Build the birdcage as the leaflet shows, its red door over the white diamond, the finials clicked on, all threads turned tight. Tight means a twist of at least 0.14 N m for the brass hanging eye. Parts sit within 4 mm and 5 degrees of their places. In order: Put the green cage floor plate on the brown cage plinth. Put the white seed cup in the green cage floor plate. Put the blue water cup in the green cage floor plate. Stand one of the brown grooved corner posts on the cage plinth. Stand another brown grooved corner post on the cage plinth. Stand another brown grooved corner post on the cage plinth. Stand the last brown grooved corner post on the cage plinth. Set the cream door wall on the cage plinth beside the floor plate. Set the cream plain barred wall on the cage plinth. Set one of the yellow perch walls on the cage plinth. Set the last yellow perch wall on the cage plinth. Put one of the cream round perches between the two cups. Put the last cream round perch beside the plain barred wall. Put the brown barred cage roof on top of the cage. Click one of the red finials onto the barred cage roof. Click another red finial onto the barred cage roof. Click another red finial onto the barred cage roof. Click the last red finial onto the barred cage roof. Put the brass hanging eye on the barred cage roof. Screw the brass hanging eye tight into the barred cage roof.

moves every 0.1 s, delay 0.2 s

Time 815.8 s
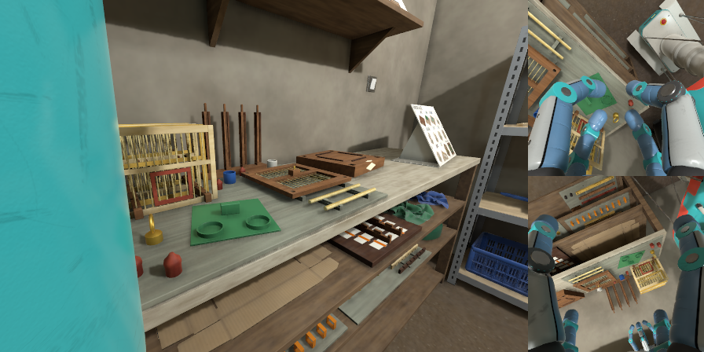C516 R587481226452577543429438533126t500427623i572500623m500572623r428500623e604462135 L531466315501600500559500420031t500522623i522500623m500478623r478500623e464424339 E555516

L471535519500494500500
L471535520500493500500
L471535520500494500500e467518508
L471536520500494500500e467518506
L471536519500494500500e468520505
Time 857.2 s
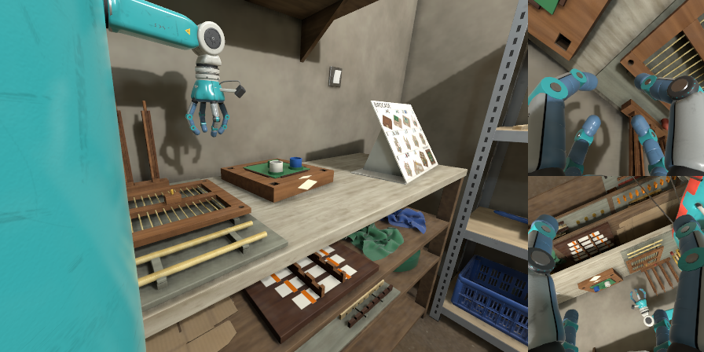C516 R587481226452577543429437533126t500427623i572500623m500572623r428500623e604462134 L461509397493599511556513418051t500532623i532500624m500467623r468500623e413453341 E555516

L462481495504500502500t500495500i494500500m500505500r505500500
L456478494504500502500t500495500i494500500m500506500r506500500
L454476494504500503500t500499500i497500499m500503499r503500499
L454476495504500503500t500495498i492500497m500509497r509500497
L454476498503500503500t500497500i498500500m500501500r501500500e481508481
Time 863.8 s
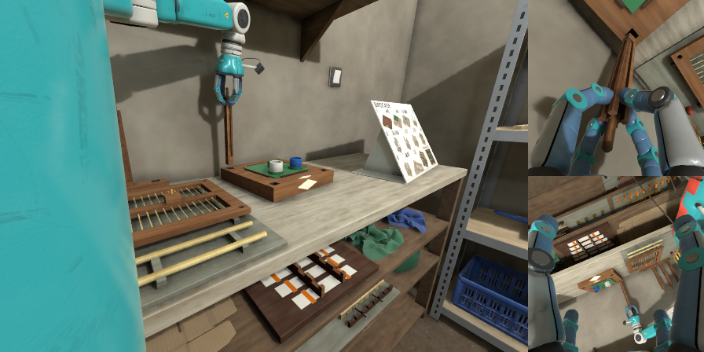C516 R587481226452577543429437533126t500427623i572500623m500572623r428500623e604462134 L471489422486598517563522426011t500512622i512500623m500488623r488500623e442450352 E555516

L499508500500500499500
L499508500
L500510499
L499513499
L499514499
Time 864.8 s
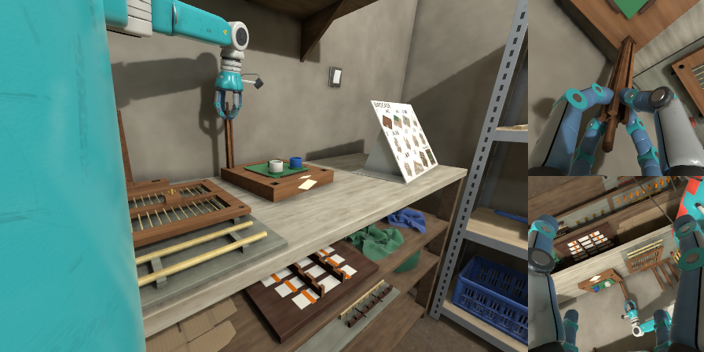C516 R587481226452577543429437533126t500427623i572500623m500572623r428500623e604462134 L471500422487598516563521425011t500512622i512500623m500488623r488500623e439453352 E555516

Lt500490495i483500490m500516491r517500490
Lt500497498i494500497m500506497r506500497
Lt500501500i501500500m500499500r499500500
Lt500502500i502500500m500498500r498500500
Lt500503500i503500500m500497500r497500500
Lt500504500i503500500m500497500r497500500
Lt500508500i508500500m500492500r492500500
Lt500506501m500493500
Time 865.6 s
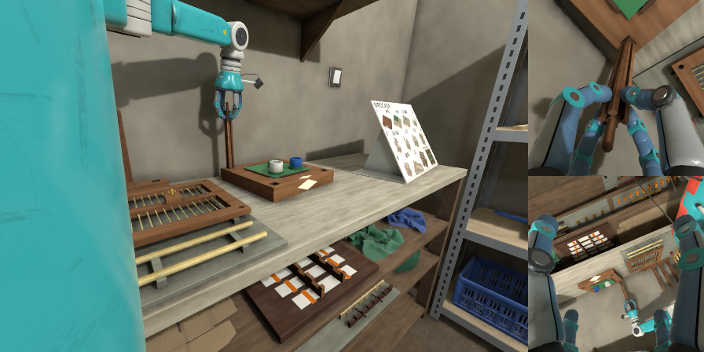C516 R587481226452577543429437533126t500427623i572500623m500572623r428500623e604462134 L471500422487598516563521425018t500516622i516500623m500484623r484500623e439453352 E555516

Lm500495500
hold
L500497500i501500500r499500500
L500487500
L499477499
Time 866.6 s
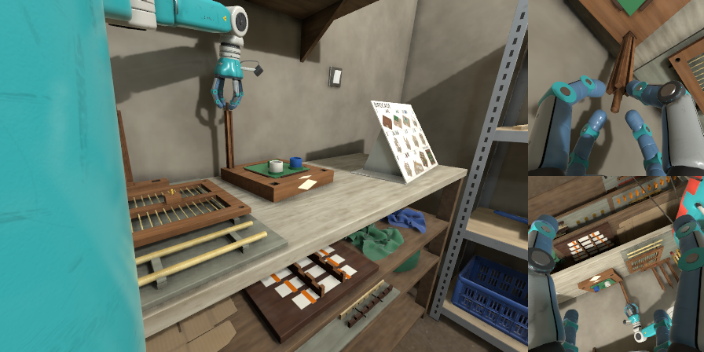C516 R587481226452577543429437533126t500427623i572500623m500572623r428500623e604462134 L471490422487598516563520425032t500523623i523500623m500477623r477500623e441451352 E555516

L471492484503502502500
L469498486503502502500
L476499489502502502500
L488499494
hold
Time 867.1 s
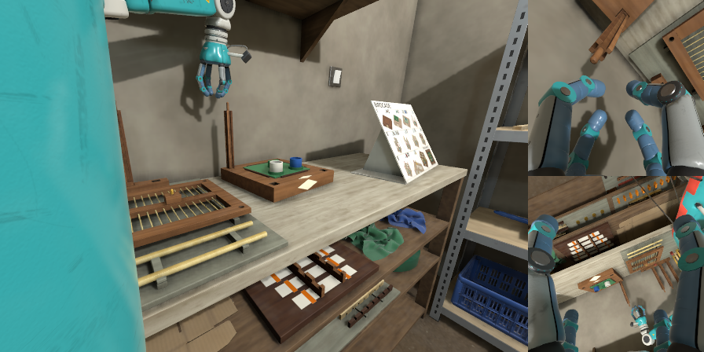C516 R587481226452577543429437533126t500427623i572500623m500572623r428500623e604462135 L460483415485597520561525425032t500523623i523500623m500477623r477500623e426449347 E555516

hold
B499500500
B491500500
L499499499 B478500500
B464500500
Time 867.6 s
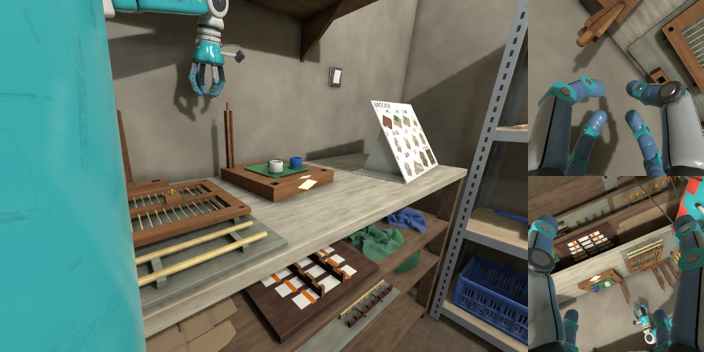C516 R587481226452577543430437533126t500427623i572500623m500572623r428500623e603462134 L458483415484597520560526424032t500523623i523500623m500477623r477500623e424449346 E555516

B454500500
B447500500
B445500500
B449500499
B458500499
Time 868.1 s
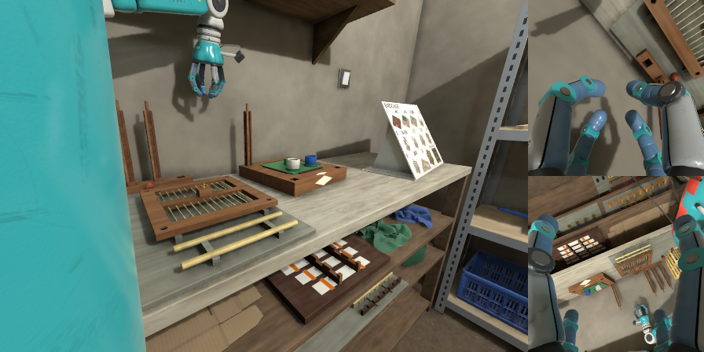C516 R587481226452577543429437533126t500427623i572500623m500572623r428500623e601462133 L458483414484597520560526424032t500523623i523500623m500477623r477500623e423449345 E555516

B469500499
B484500499
hold
hold
hold
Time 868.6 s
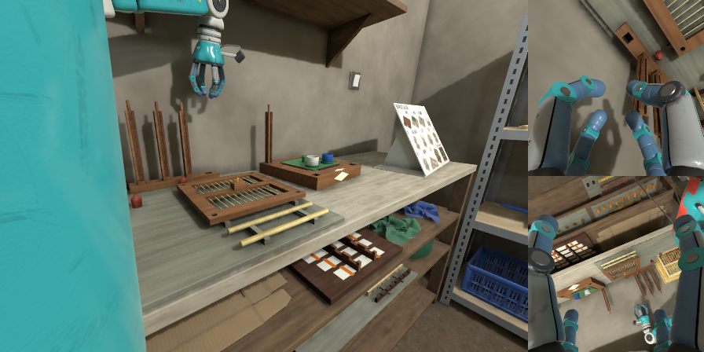C515 R587480226452577543429437533126t500427623i572500623m500572623r428500623e604462135 L458483414485597521560526424032t500523623i523500623m500477623r477500623e425450347 E555516

hold
hold
hold
hold
hold
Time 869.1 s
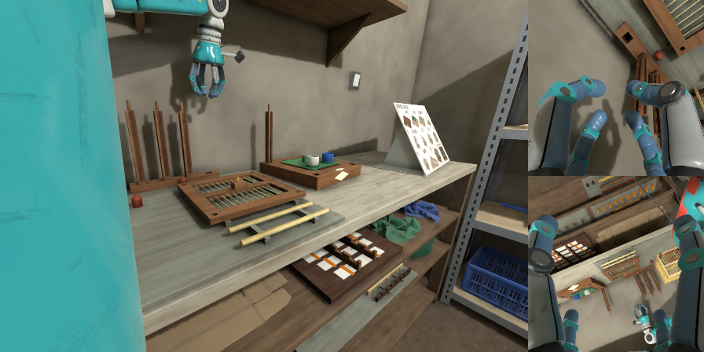C516 R587481226452577543429437533126t500427623i572500623m500572623r428500623e604462134 L458483414484597520560526424032t500523623i523500623m500477623r477500623e425449347 E555516

L488500494501501501500
L476501489502503502500
L467503485504504503500
L465504483505505504500
L469507490
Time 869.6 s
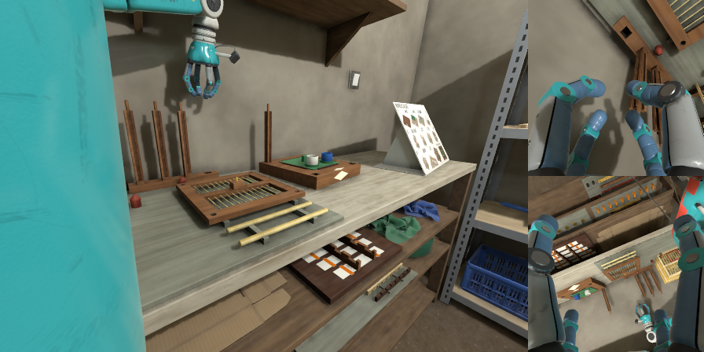C516 R587481226452577543430437533126t500427623i572500623m500572623r428500623e604462134 L453484412483596522558528424032t500523623i523500623m500477623r477500623e419450344 E555516

L477509499
L488506502
hold
hold
hold
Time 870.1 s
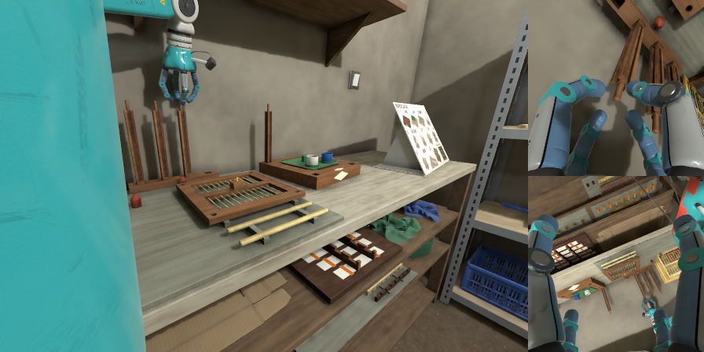C516 R587481226452577543429437533126t500427623i572500623m500572623r428500623e604462134 L439488409481594527554533422032t500523623i523500623m500477623r477500623e407452337 E555516

L499507500
L499514500
L499517500
L499517500501501500500
L499517500
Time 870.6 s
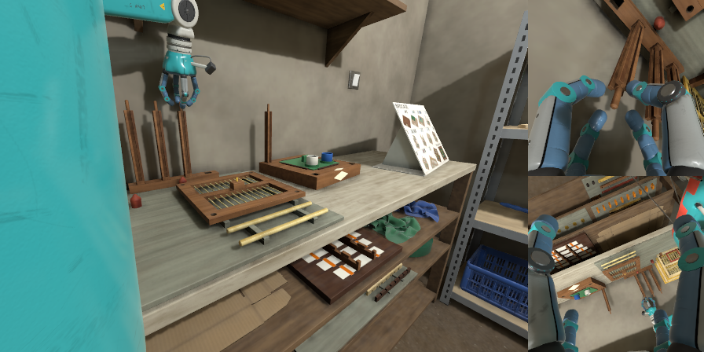C516 R587481226452577543429437533126t500427623i572500623m500572623r428500623e604462134 L439492409481594527554533422032t500523623i523500623m500477623r477500623e407453337 E555516

L499515499
L500509499
hold
hold
hold
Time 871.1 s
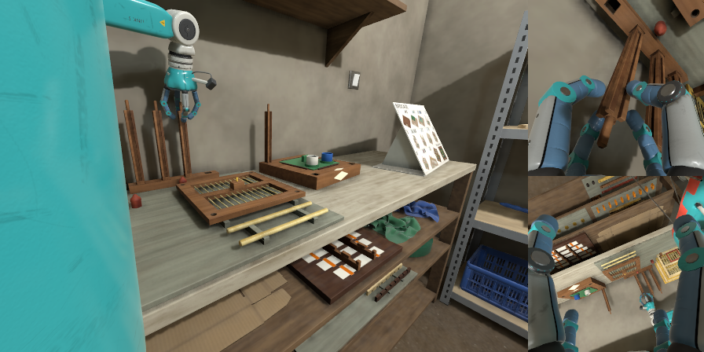C516 R587481226452577543429437533126t500427623i572500623m500572623r428500623e604462134 L439499409481594528553534422032t500523623i523500623m500477623r477500623e406453336 E555516

Lt500494500i495500500m500505500r505500500
hold
Lt500494500i495500500m500505500r505500500
Lt500494500i495500500m500505500r505500500
L499499500t500494500i495500500m500505500r505500500
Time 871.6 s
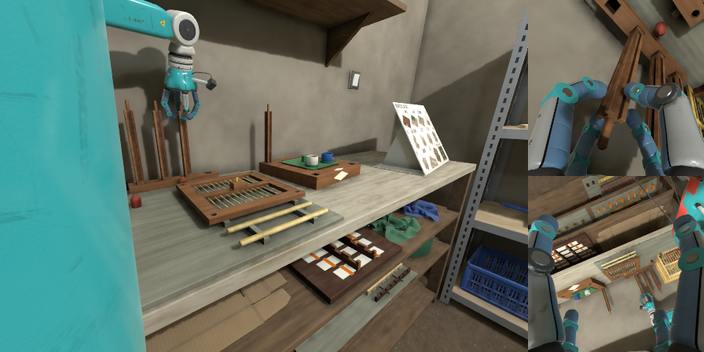C516 R587481226452577543429437533126t500427623i572500623m500572623r428500623e604462135 L439499409481594528553534422023t500518623i519500623m500481623r481500623e406453336 E555516

Lt500494500i495500500m500505500r505500500
Lt500500499i495500500m500501499r505500500
Lt500495498i495500498m500507497r505500498
Lt500489494i486500493m500516492r513500493
Lt500483491i479500487m500523487r521500487
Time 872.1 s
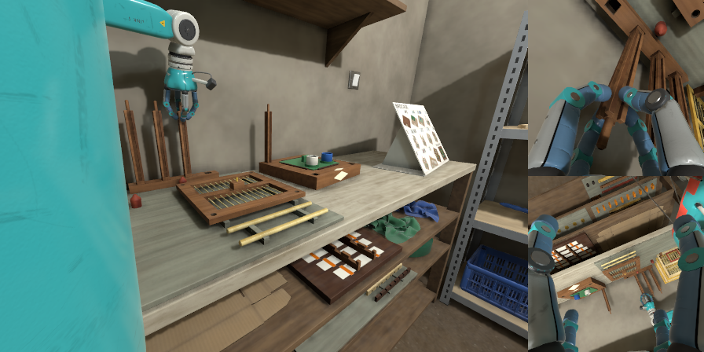C516 R587481226452577543429437533126t500427623i572500623m500572623r428500623e604462135 L439499409481594528553534422017t500514624i515500624m500483624r485500624e406453336 E555516

L499494499t500483490i478500486m500524486r522500486
L499485499t500483490m500522487
L499479500m500522486
L500478500
L506482500499498500500
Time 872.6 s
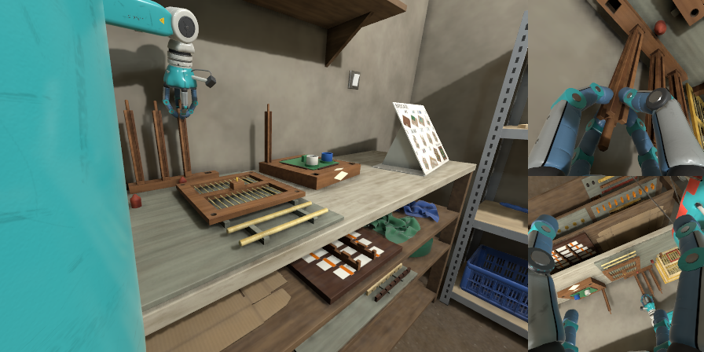C516 R587481226452577543429437533126t500427623i572500623m500572623r428500623e604462134 L439497409481594528553534422012t500512623i513500623m500486623r487500623e406453336 E555516

L516489500498495499500
R500499500 L527493499497494498500
L537491497498495498500
L541488495499497499500
L541487495
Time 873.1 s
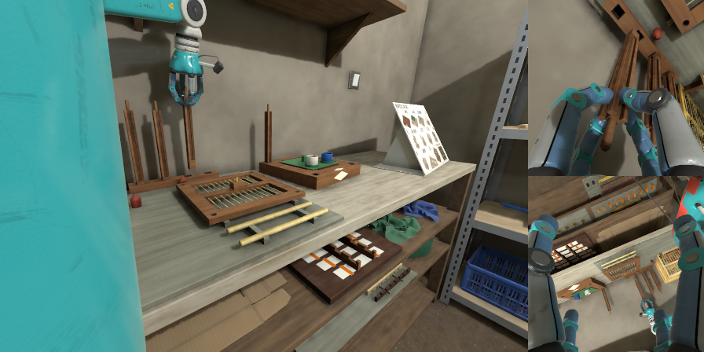C516 R587481226452577543429437533126t500427623i572500623m500572623r428500623e604462134 L446489409481595524558531424012t500512623i512500622m500487622r488500622e411452340 E555516

L536487496
L528489498
L517492499e513495504
L506496499
hold
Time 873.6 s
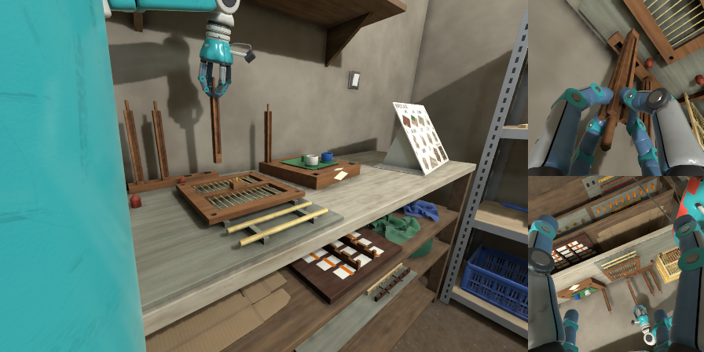C516 R588481226452577543429437533126t500427623i572500623m500572623r428500623e604462135 L467483407481596523560529426012t500512623i512500622m500487622r488500622e426449347 E555516

hold
hold
L501499500 B502500501
B508500501
B518500501
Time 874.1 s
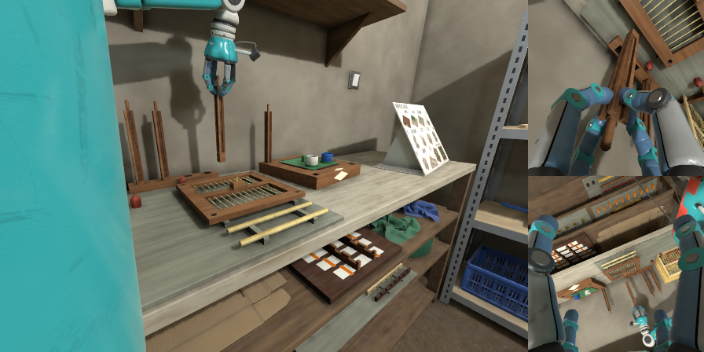C516 R588481226452577543429437533126t500427623i572500623m500572623r428500623e604462134 L468483407481596523560529426012t500512623i512500622m500487622r488500622e426449347 E555516

L501499501 B528500501
B536500500
B544500500
B551500500
B557500500
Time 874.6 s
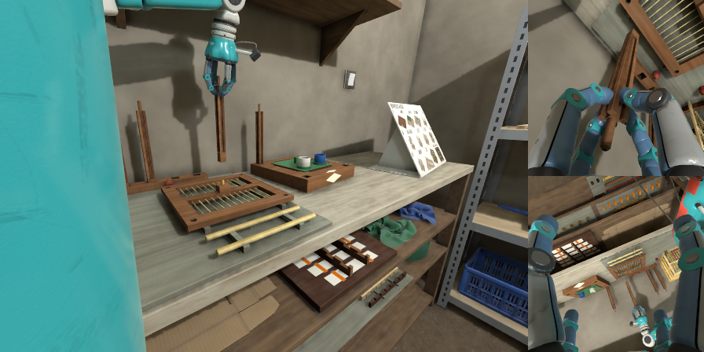C516 R587481226452577543429437533126t500427623i572500623m500572623r428500623e606462136 L468483407482596523560529426012t500512623i512500622m500487622r488500622e428449349 E555516

B563500500
B566500500
B568500500
B569500499
B567500499
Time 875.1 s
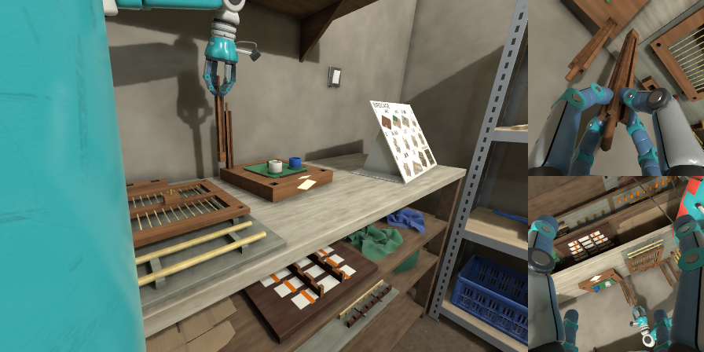C516 R588481226452577543429437533126t500427623i572500623m500572623r428500623e607462137 L468483407482596523560529426012t500512623i512500622m500487622r488500622e429449349 E555516

B564500499
B560500499
B555500499
B549500499
B541500499
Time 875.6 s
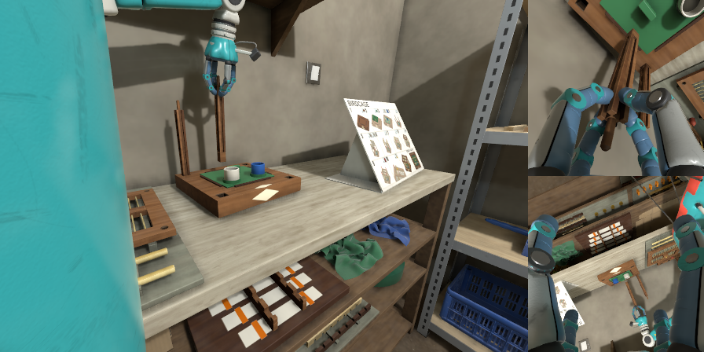C516 R588481226452577542430437533126t500427623i572500623m500572623r428500623e604462134 L468483407481596523560529426012t500512623i512500622m500487622r488500622e426449347 E555516

B532500500
B523500500
B514500500
hold
hold
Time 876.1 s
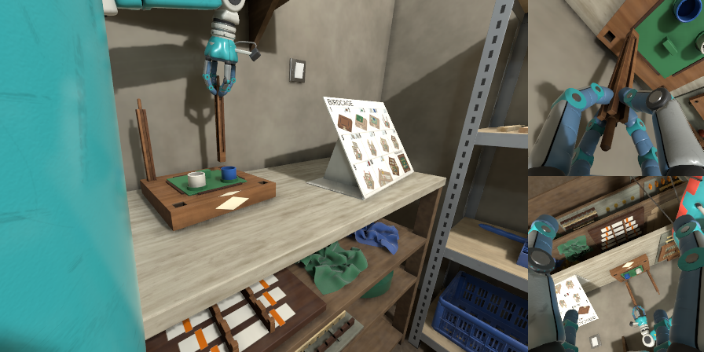C516 R587481226452577542430437533126t500427623i572500623m500572623r428500623e604462135 L468483407481596523560529426012t500512623i512500622m500487622r488500622e426449347 E555516

hold
hold
hold
hold
hold
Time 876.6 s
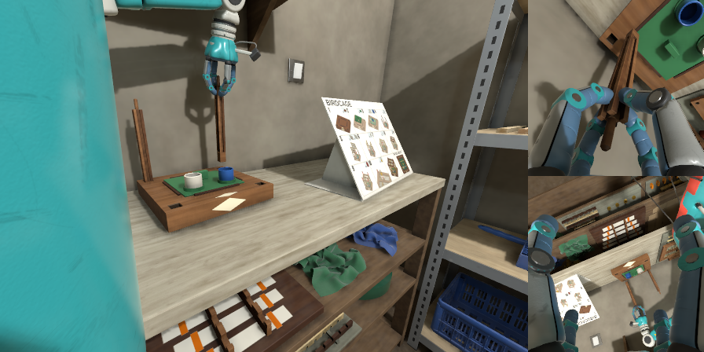C516 R588481226452577543429437533126t500427623i572500623m500572623r428500623e604462134 L468483407481596523560529426012t500512623i512500622m500487622r488500622e426449347 E555516

hold
hold
L494500511
L488501523499500499500
L486502532
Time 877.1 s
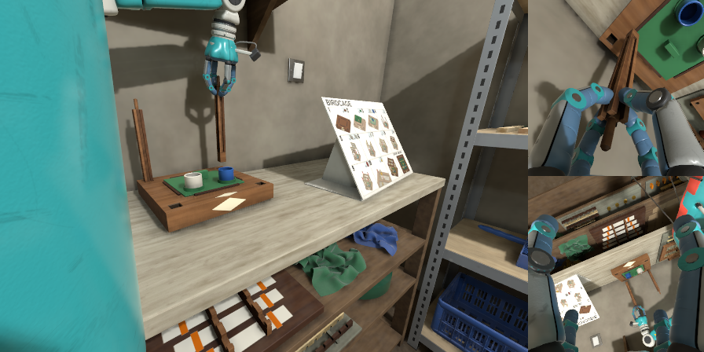C516 R588481226452577543429437533126t500427623i572500623m500572623r428500623e604462135 L468483407482596523560529426012t500512623i512500622m500487622r488500622e427449347 E555516

L488504535
L492511525499499499500
L495515512499498499500
L497510504
hold
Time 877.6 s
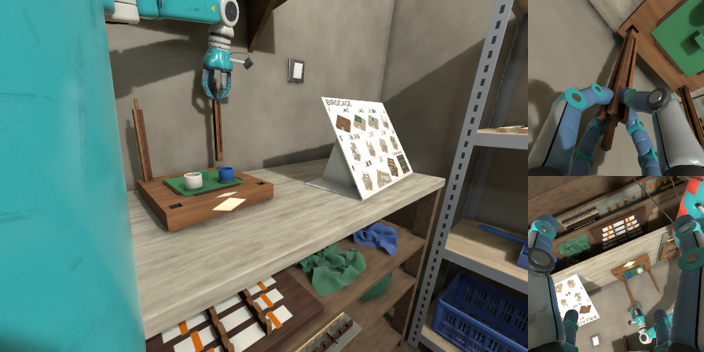C516 R588481226452577543429437533126t500427623i572500623m500572623r428500623e604462134 L462487422483596520562526426011t500512623i512500622m500487622r488500622e435451351 E555516

hold
hold
hold
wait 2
L500499500
hold
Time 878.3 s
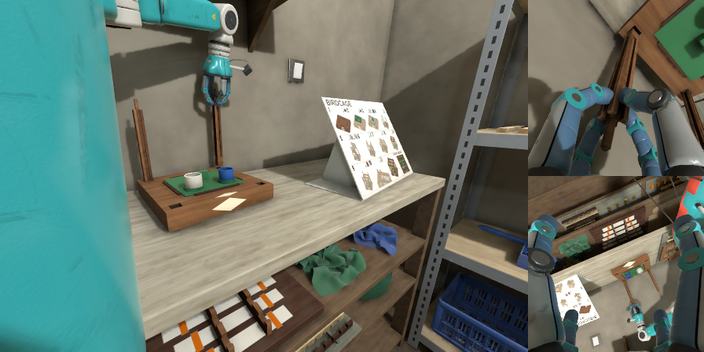C516 R588481226452577543429437533126t500427623i572500623m500572623r428500623e604462135 L462489423483596520562527426011t500512623i512500622m500487622r488500622e435451351 E555516

L500499499
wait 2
L498499499499499499500
L498501499499498499500
L498503499
L499505499
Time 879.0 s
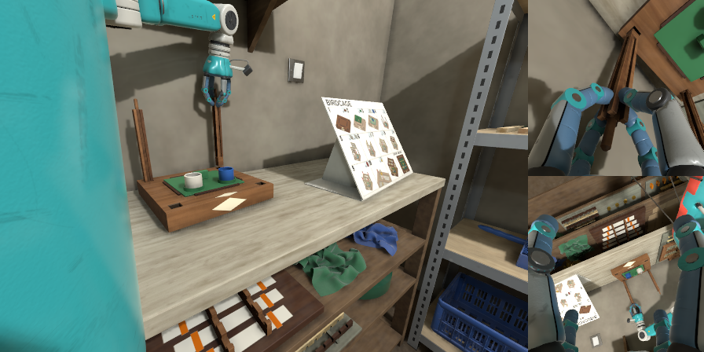C516 R587481226452577543429437533126t500427623i572500623m500572623r428500623e604462135 L462490423483597519563525427011t500512623i512500622m500487622r488500622e435451351 E555516

L499507499
L499509499499500500500
L499511499
L500512500
L499512500
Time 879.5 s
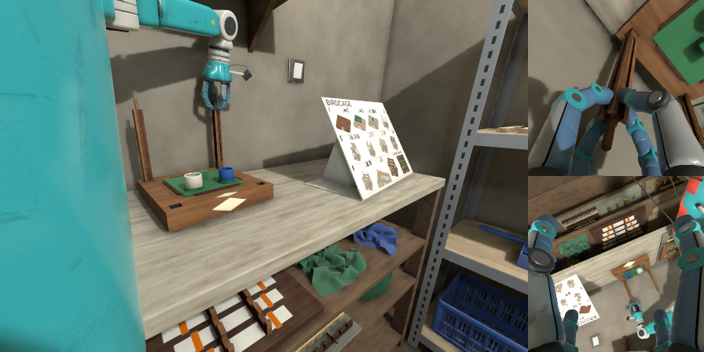C516 R588481226452577543429437533126t500427623i572500623m500572623r428500623e604462135 L461494422483597518564525427011t500512623i512500622m500487622r488500622e434452351 E555516

L500510499
L499506499
hold
hold
hold
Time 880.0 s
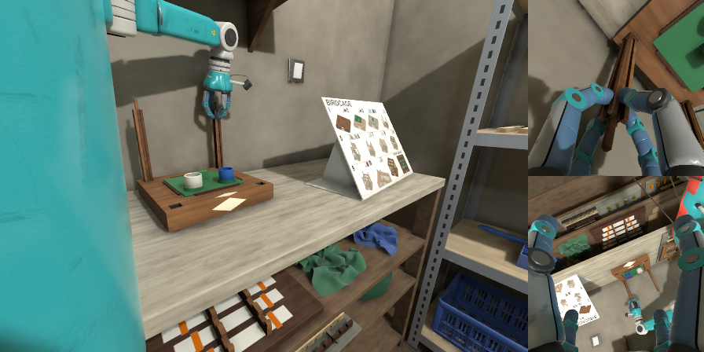C516 R588481226452577543429437533126t500427623i572500623m500572623r428500623e604462135 L461499422483597518563525427011t500512623i512500622m500487622r488500622e433454351 E555516

Lt500486491i483500489m500518489r518500489
Lt500495496i493500495m500507495r507500495
Lt500506499i506500500m500495500r494500500
L500500500t500510500i510500501m500490501r490500501
Lt500510501i511500502m500490502r489500502
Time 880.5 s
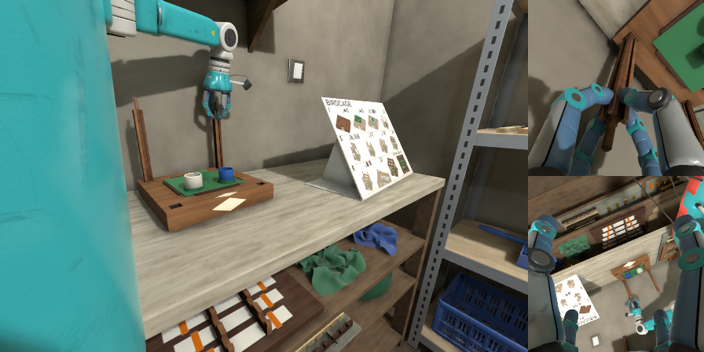C516 R588481226452577543429437533126t500427623i572500623m500572623r428500623e604462135 L461500422483597518563525427013t500513623i513500622m500486622r487500622e433454351 E555516

Lt500507501r492500501
Lt500502500i503500500m500497500r497500500
hold
L499492500i499500500r501500500
L499482500
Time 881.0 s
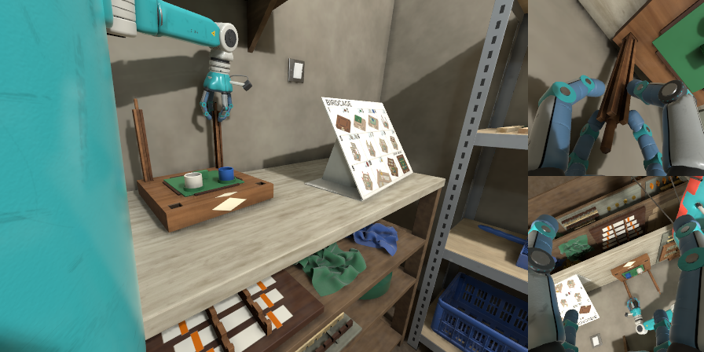C516 R588481226452577543429437533126t500427623i572500623m500572623r428500623e604462135 L462500422483597518563525427033t500523623i523500623m500477623r477500623e433454351 E555516

L499475499
L500475499m500500501
L501477497501497500500
L504480492503493499500
L507481485504489499500
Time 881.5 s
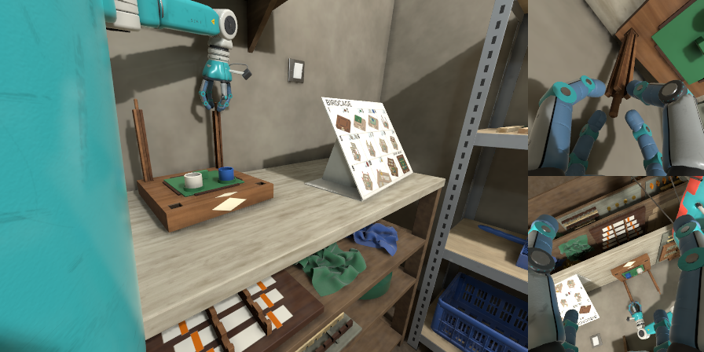C516 R587481226452577543429437533126t500427623i572500623m500572623r428500623e604462135 L462490422483597518564525427033t500523623i523500623m500477623r477500623e435451351 E555516

L511482479505486498500
L508487474505484498500
L497494472505483498500
L490499474505485497500
L488501479504488497500
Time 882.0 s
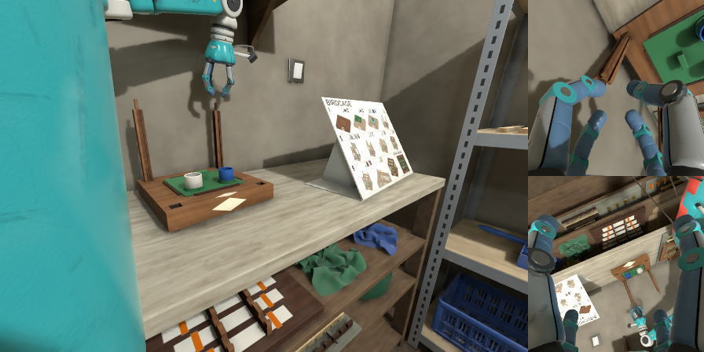C516 R588481226452577543430437533126t500427623i572500623m500572623r428500623e604462135 L465482412481596522580528447033t500523623i523500623m500477624r477500623e427449348 E555516

L491501486502492499500
L496500494
hold
L499499500
hold
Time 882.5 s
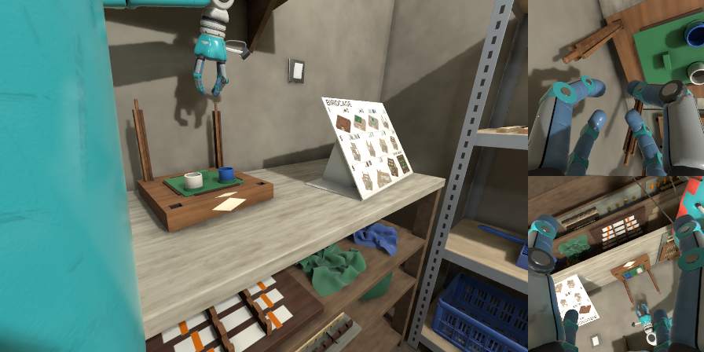C516 R587481226452577543429437533126t500427623i572500623m500572623r428500623e604462135 L461483404480595524588528462033t500523623i523500623m500477624r477500623e420450344 E555516

hold
hold
B495500500
B486500500
L497498498 B477500500
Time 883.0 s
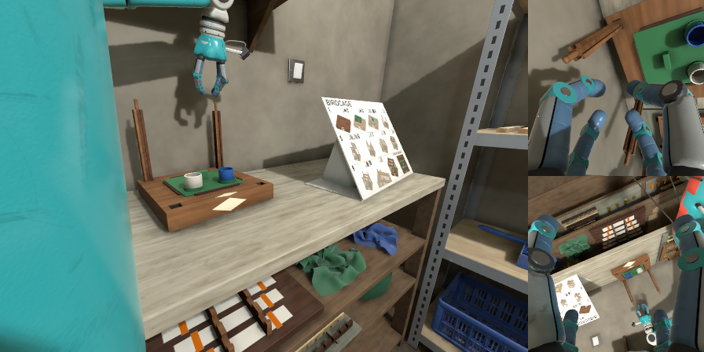C516 R587481226452577543429437533126t500427623i572500623m500572623r428500623e604462135 L461483405480595524588528462033t500523623i523500623m500477624r477500623e420450344 E555516

B468500500
B459500500
B452500500
B445500500
B439500500
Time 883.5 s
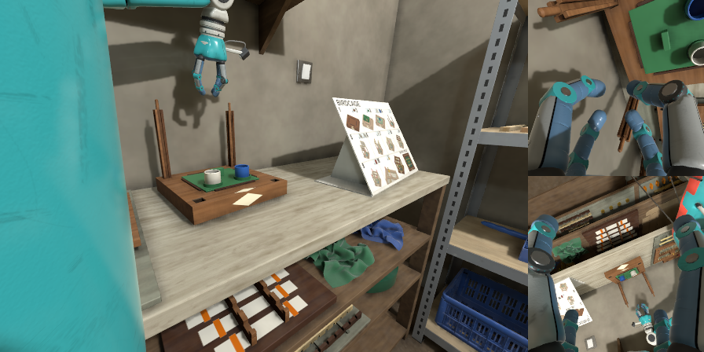C516 R587481226452577542430437533126t500427623i572500623m500572623r428500623e601462133 L461483405480595524588528462033t500523623i523500623m500477624r477500623e417450343 E555516

B436500500
B433500500
B431500500
B432500500
B434500500
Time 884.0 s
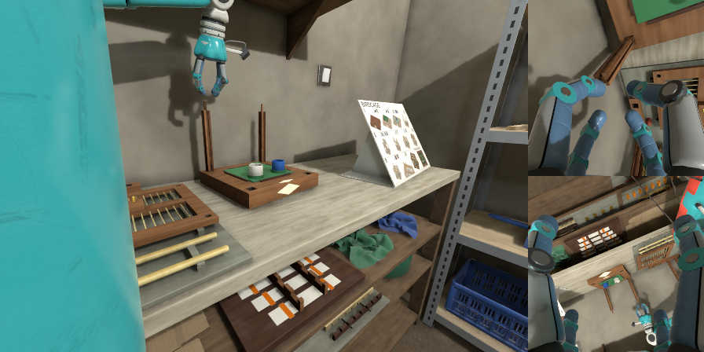C516 R588481226452577543430437533126t500427623i572500623m500572623r428500623e601462132 L461483405480595524588528462033t500523623i523500623m500477624r477500623e417450342 E555516

B437500500
B443500500
B449500500
B456500500
B465500500
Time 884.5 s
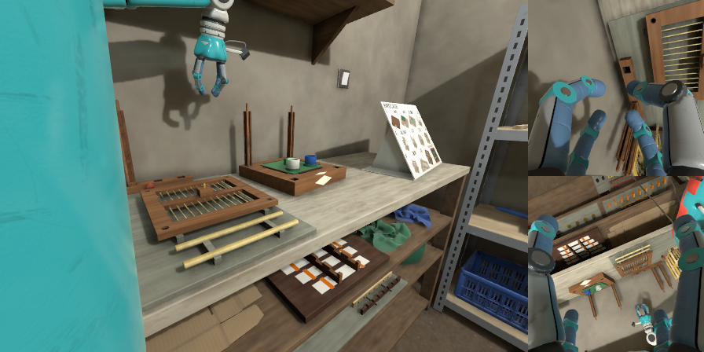C515 R587481226452577543429437533126t500427623i572500623m500572623r428500623e602462133 L461483405480595524588528462033t500523623i523500623m500477624r477500623e418450343 E555516

B474500500
B483500500
hold
hold
hold
